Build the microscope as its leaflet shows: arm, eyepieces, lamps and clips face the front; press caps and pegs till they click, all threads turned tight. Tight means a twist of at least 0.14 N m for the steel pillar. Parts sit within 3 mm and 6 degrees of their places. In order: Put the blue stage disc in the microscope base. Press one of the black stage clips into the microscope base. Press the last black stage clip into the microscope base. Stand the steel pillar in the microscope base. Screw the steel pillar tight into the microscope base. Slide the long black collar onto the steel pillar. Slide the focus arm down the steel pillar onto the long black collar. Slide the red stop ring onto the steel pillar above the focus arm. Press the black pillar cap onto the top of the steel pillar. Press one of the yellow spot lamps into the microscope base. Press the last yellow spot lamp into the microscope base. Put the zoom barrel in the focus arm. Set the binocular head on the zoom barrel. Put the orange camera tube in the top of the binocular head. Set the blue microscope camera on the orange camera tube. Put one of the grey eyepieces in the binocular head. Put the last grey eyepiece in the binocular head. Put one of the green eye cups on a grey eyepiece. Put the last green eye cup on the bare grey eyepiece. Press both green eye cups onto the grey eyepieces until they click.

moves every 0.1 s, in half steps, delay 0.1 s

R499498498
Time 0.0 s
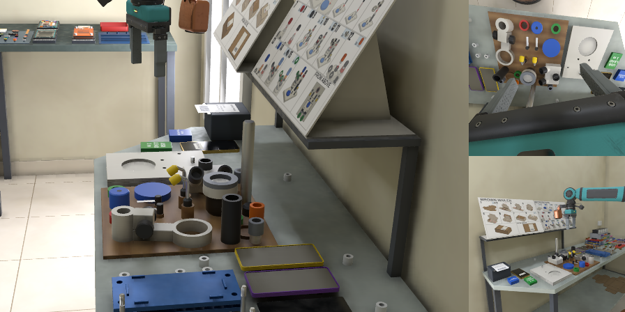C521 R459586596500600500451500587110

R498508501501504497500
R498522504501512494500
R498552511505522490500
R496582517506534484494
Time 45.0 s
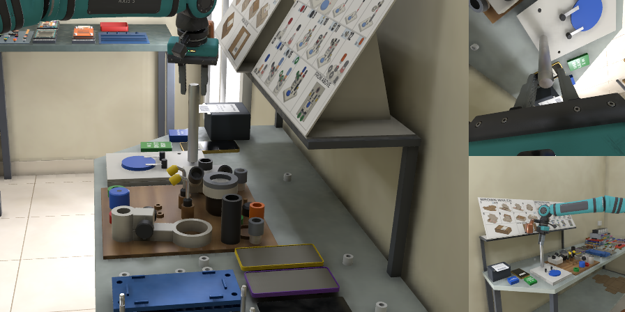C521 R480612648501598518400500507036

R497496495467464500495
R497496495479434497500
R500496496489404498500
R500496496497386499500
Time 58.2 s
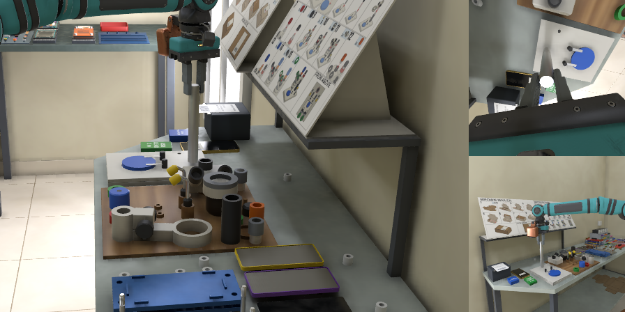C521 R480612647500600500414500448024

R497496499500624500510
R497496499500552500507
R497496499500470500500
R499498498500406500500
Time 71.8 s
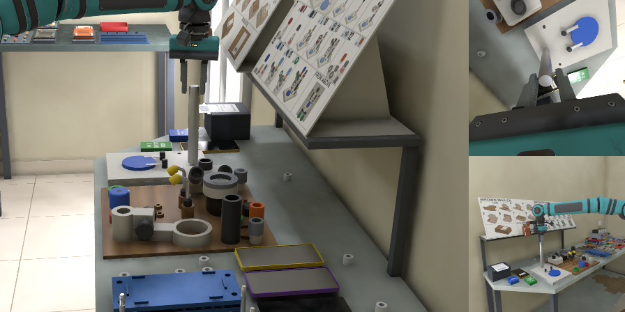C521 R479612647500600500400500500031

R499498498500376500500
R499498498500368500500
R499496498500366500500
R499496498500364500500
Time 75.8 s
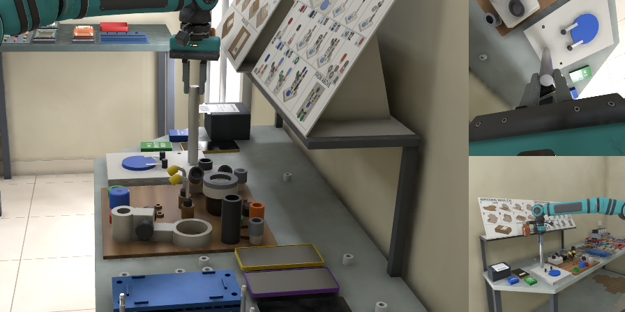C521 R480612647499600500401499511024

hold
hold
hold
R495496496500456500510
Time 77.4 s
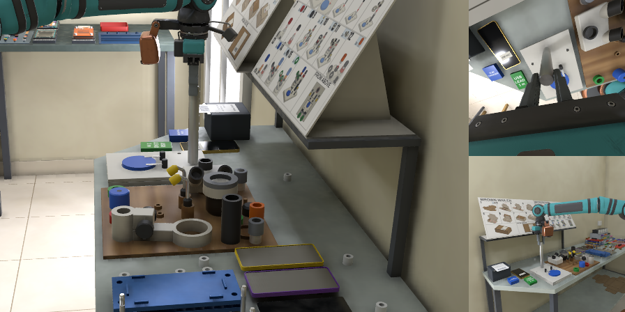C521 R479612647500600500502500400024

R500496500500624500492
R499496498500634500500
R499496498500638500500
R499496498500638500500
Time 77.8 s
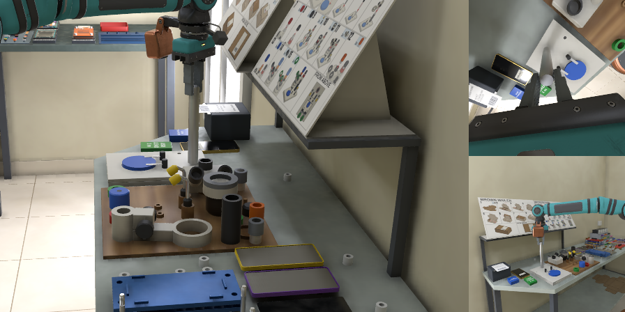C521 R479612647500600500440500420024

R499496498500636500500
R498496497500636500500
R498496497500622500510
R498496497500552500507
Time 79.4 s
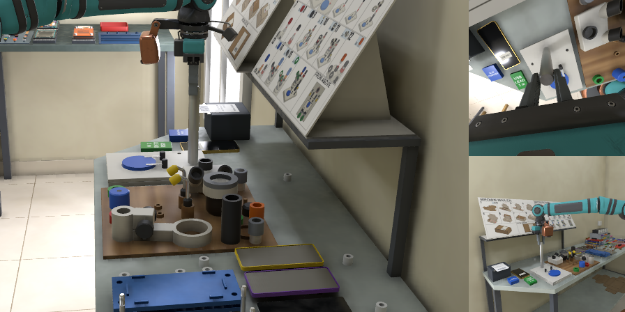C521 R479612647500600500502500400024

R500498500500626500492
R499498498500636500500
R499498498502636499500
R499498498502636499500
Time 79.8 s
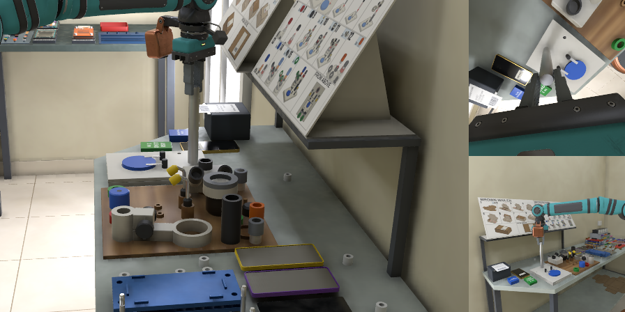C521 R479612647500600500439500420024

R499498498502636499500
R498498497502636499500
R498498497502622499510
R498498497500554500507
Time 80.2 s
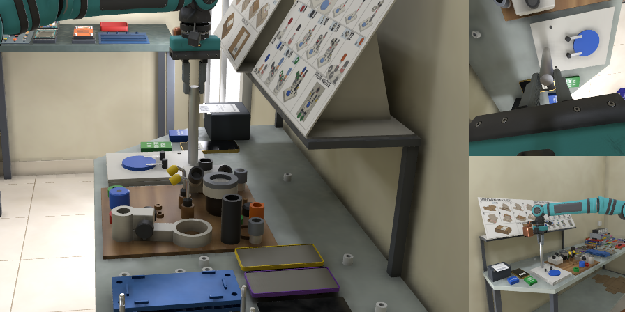C521 R480612647500600500401500484024

R498498497500474500500
R499496498500412500500
R499496498500384500500
R499496498500374500500
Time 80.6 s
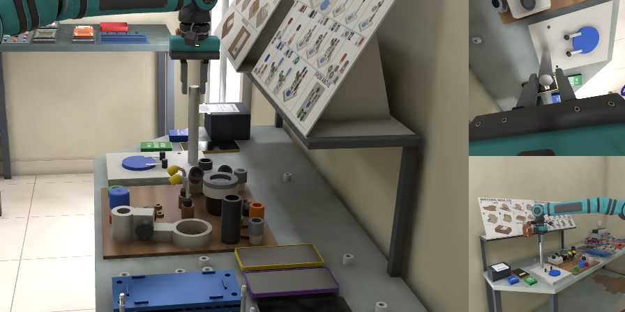C521 R479612647499600500403499474031

R498498497500372500500
R501498497500372500500
R501498497500372500500
R501496497501374502500
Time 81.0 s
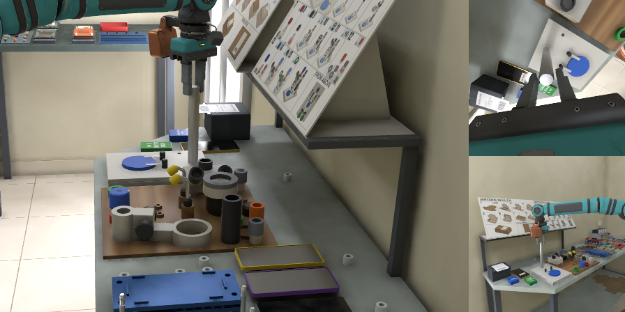C521 R479612647500600500444500417031

R499496498501386502486
R498496497500452500500
R499498498500530500500
R500498500500590500500
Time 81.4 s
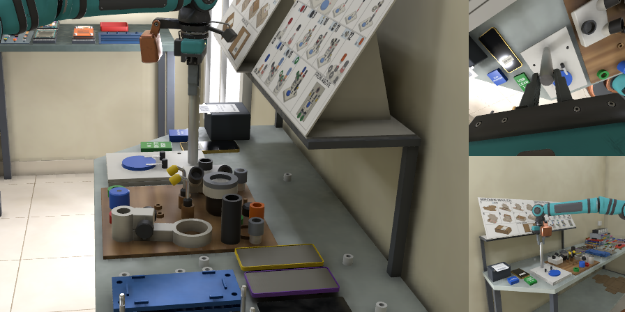C521 R479612647500600500491500400024

R499498498500618500492
R499498498500626500500
R499498498500626500500
R499498498500626500500
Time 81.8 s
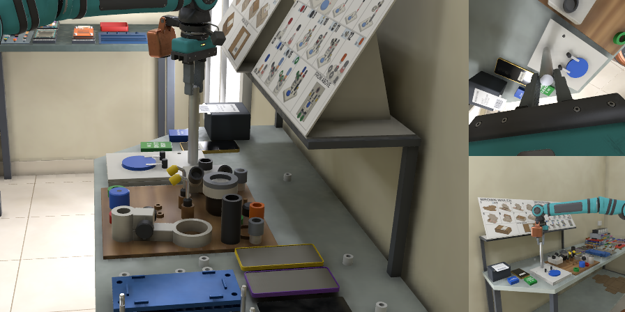C521 R480612647500600500434500425024

R499498498500628500500
R498498497500628500500
R498498497500622500500
R498498497500590500500
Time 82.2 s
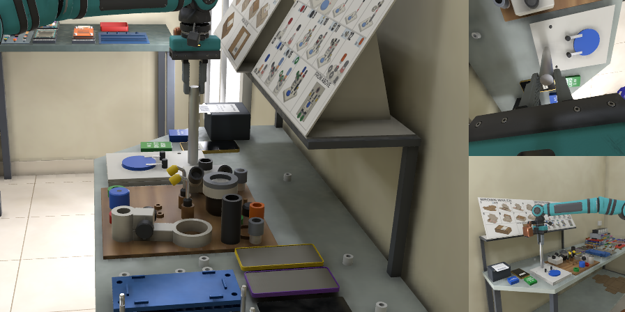C521 R480612647500600501401500485025

hold
hold
hold
hold
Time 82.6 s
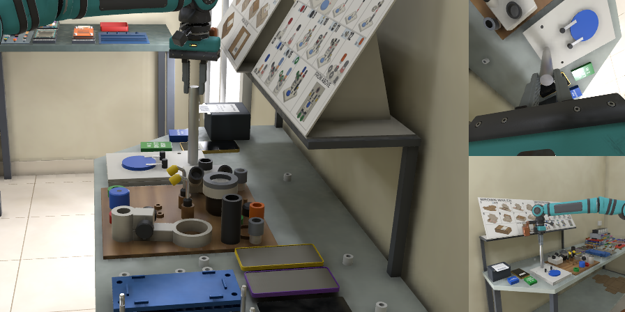C521 R480612647500600501401500515025

hold
R496496498500502500510
R496496498500502500507
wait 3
R498498497
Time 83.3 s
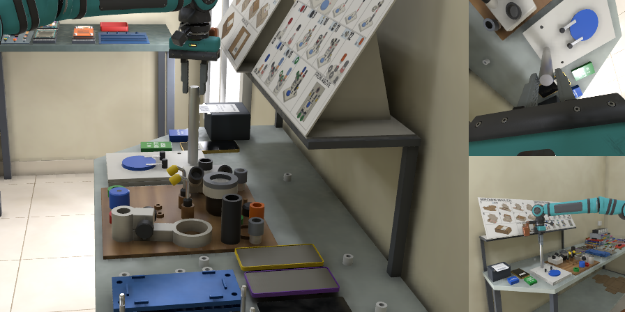C521 R480612647500600500401500516031

hold
hold
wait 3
R500496496
hold
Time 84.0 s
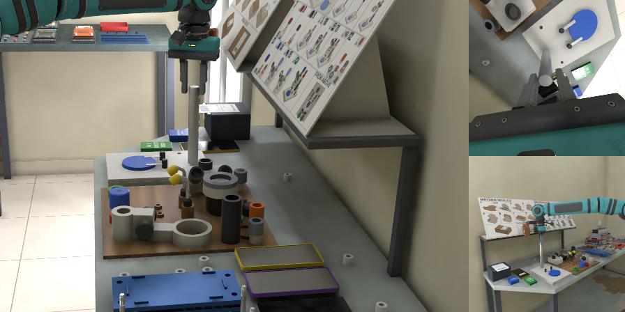C521 R479612647500600500401500516031

hold
hold
hold
R501478497
R500460496
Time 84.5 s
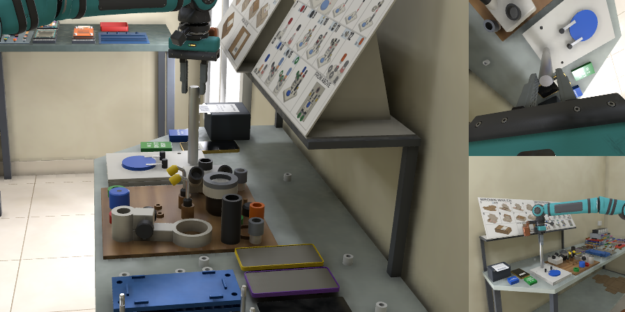C521 R480612647500600500401500516031

R498452494500498500500
R500456488498494501500
R503464465494480502500
R507470436491462501500
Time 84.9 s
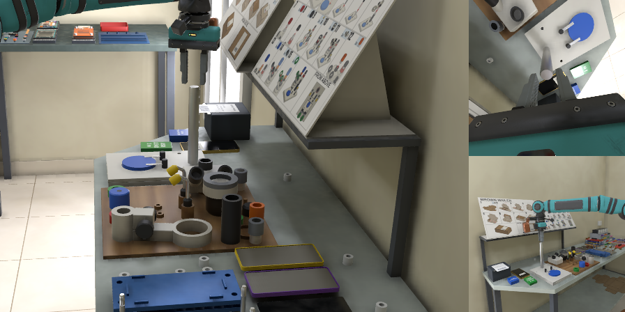C521 R480605646500600500401500514031

R512476397487440499500
R514484367486424497504
R520498349488414493500
R520512347492412491506
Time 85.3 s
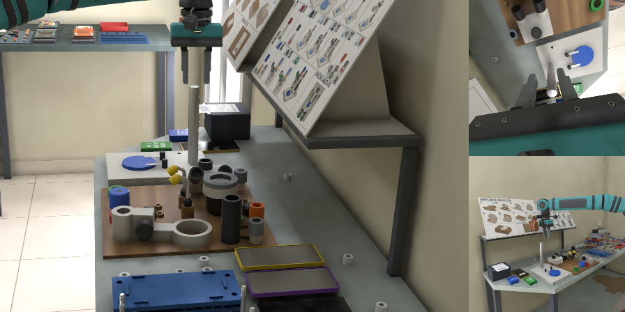C521 R482602630502600494402501481035

R521530348498414489500
R522544353500418486505
R522550353493420481500
R522546350484424475500
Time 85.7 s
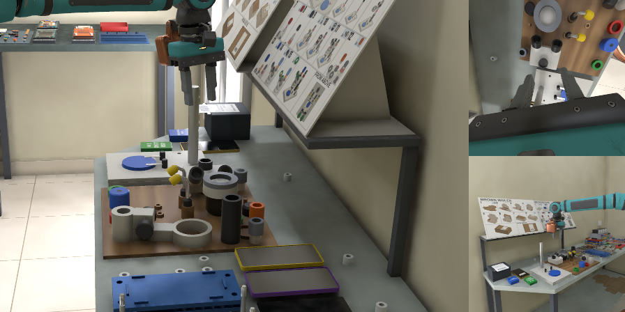C521 R486607606511599496422506438046

R524540349475426469500
R525536346470430465500
R527538350472434463500
R527544354474438464503
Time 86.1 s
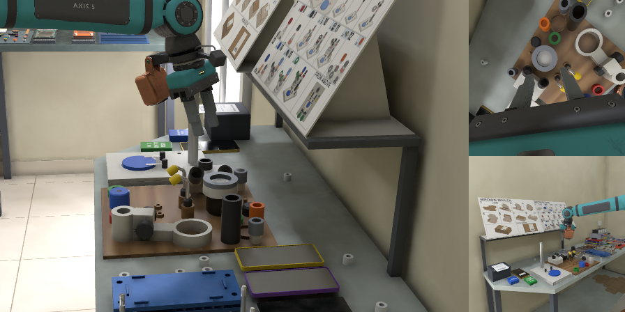C521 R490614582531595492455507411046

R526552367479446468500
R523556381484456475500
R519554407488468482500
R518548431494478487500
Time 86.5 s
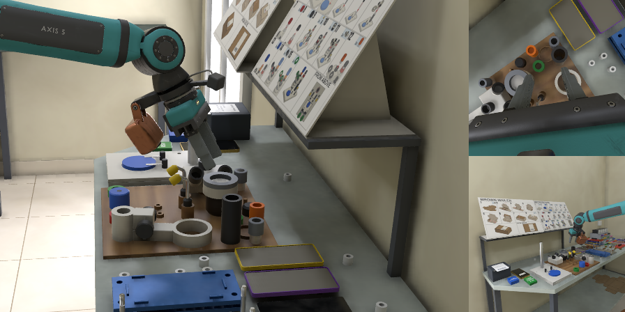C521 R494623560548587494484502401049

R516538459497488492500
R515532479
R509520492
hold
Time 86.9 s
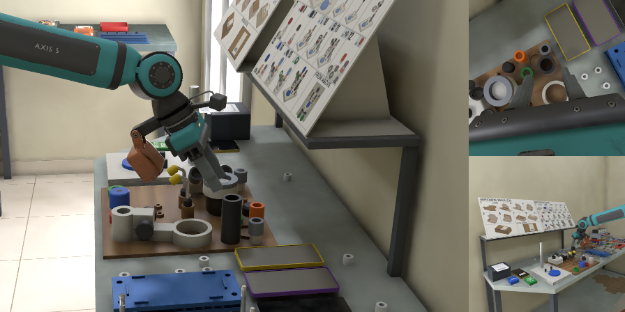C521 R497630553552585496492500400049

hold
hold
R500498500
hold
hold
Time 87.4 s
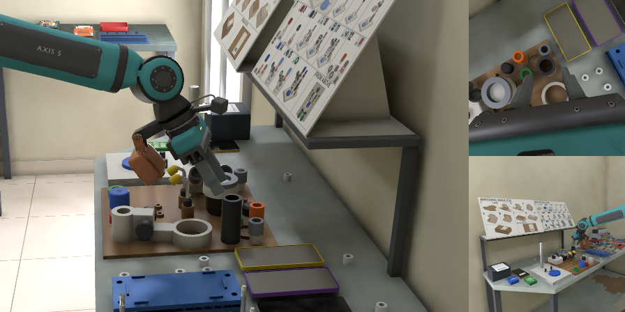C521 R498631553552585496492500400049

R499498503
hold
hold
hold
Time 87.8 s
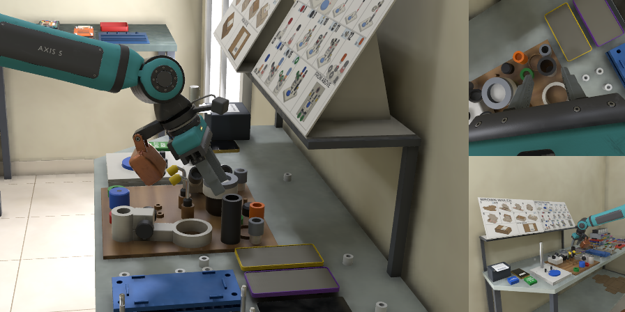C521 R498631554552585496492500400049

hold
R511518495
R525538494499500498500
R532554494
R531552497
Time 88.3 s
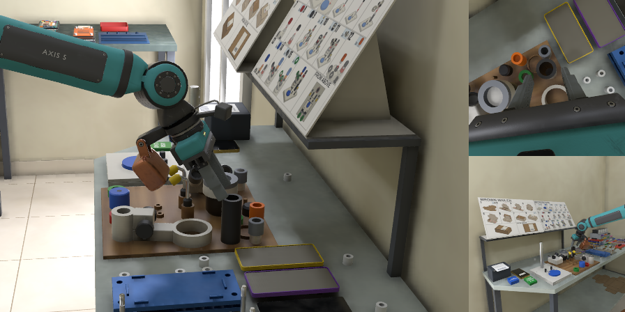C521 R500634553553585496492500400049

R519536497
hold
hold
R500500500500500500478
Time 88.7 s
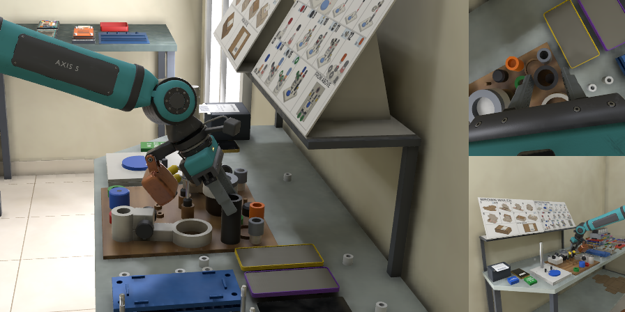C521 R504640553553585495492500400049

R500498500
hold
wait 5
R496498498
hold
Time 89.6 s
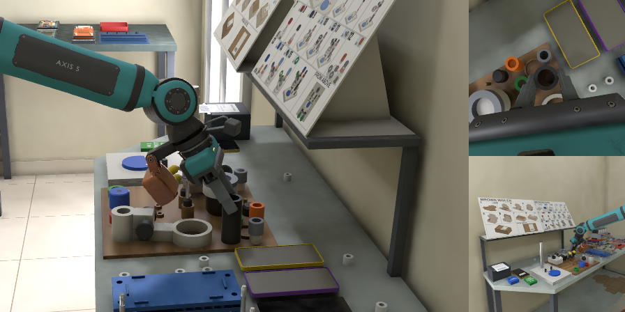C521 R504640553553585495492500400036

hold
R497474502500498500500
R497448509499498503500
R491416530499494510500
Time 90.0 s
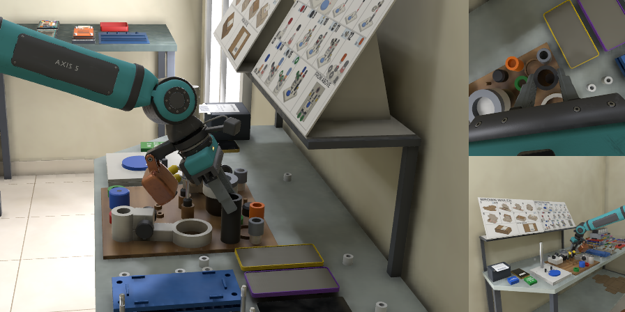C521 R504639553553585496492500400036

R486398556497490518500
R478394588495486522500
R471398614492484524500
R465408630490488521500
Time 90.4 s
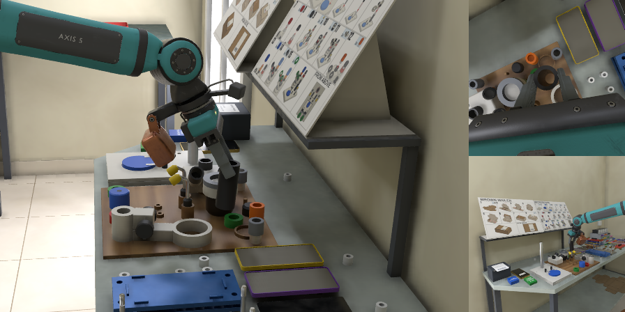C521 R501624562545589497498497400036

R460416638488494515500
R458418641494510506500
R458416641502524496500
R461416642508528490500
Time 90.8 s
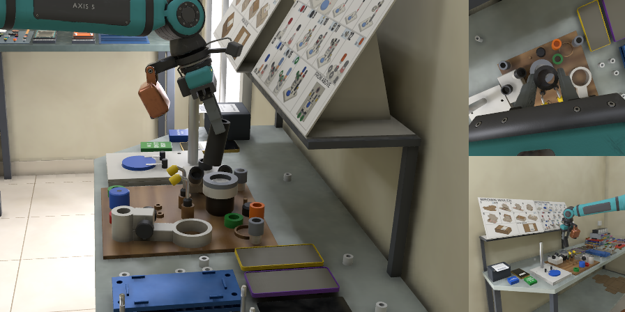C521 R495610584538592492499492400036

R463420645511522488500
R465424649512512490500
R466428650510504489500
R465434653507500488500
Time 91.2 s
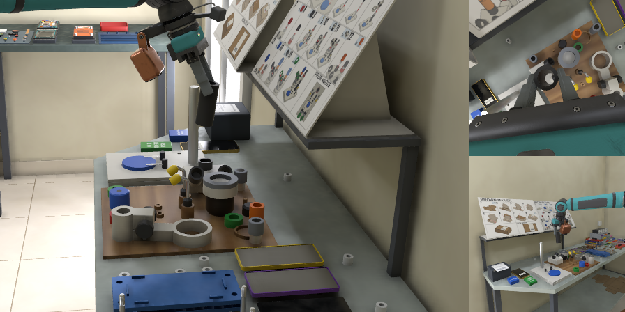C521 R490597607542590492487498401036

R465438653504496488500
R465444649501492487500
R467450638500490486500
R471462614500492488500
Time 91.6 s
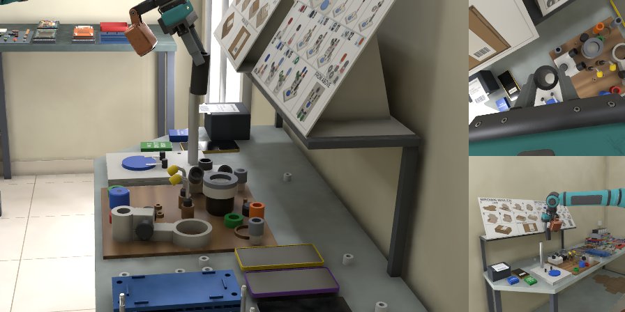C521 R484588632548588495489500401036

R477474586498494489500
R486492552500496493500
R493508526
R495512508
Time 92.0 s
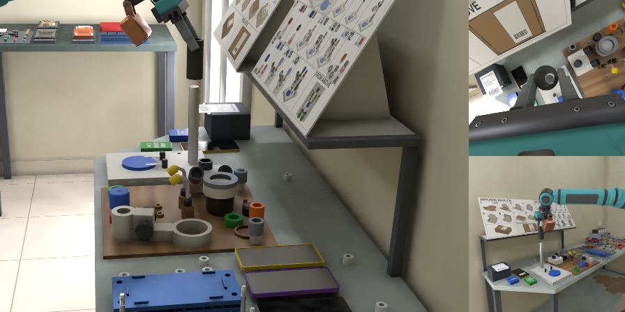C521 R481584646553585496492500400036

R498512501
hold
hold
hold
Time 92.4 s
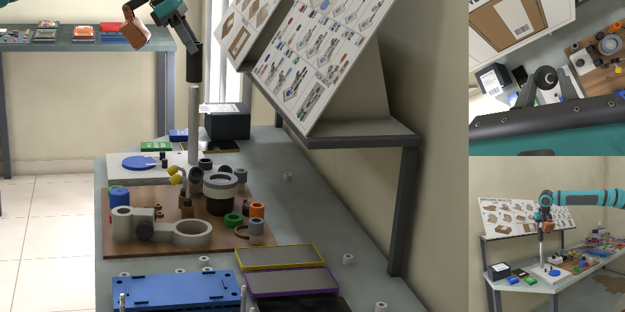C521 R481587647553585496492500400036

hold
hold
hold
R500498496
R500496493
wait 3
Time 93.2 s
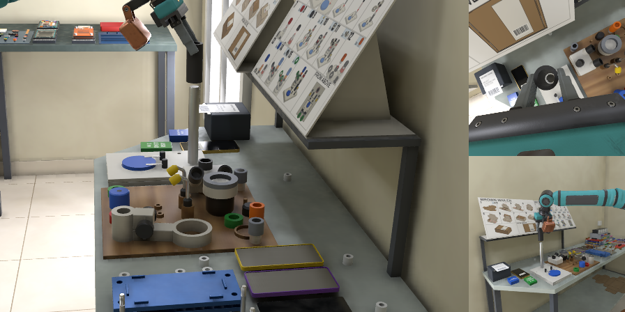C521 R481587646553585496492500400036

hold
R499506498500498500500
R497514499
R497520499
R497522499
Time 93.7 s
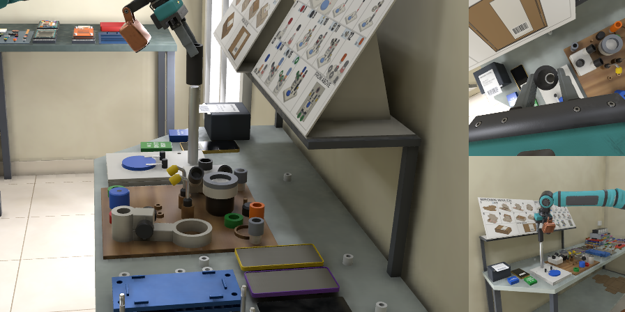C521 R481588647553585496493500400036

R499532498
R499548498
R499566498
R498578497
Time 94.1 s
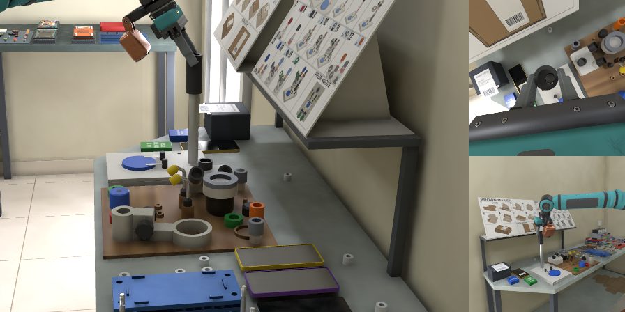C521 R481595647553585496493500400036

R498588497501500502500
R498592497
R498592497
R498590497
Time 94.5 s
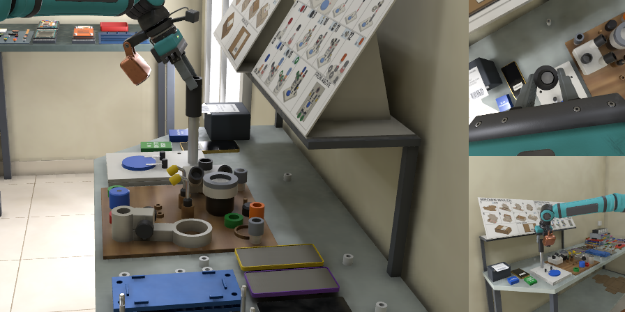C521 R481609647553585496493500400036

R498590497
R499590498
R499592498
R498588497
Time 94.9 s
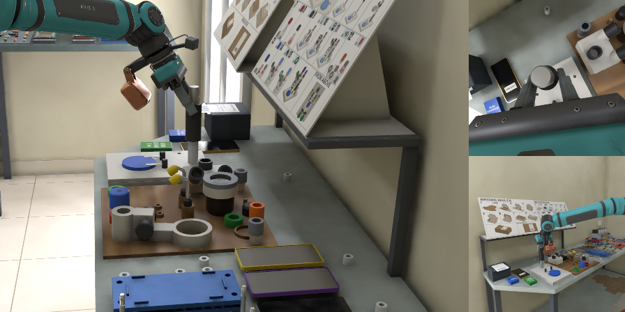C521 R481624647553585496493500400036

R498576497
R498556497
R498532497
hold
